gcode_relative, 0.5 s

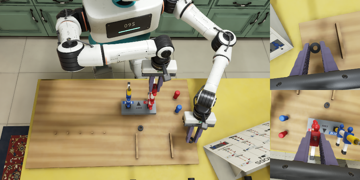R 412 30 251, 12 -4 -99, -30 -96 0, 21. L 647 150 91, 38 -14 -92, -34 -94 0, 27. Base. Camera 766 -221 1103, -39 18 -90, 32 95 5

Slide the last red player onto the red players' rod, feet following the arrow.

T1 G91 G1 X0.1 Y0.2 Z-15.2 A0.0 B0.0 C0.0 S38.4
T2 G91 G1 X0.0 Y0.0 Z0.0 A0.0 B0.0 C0.0 S0.0
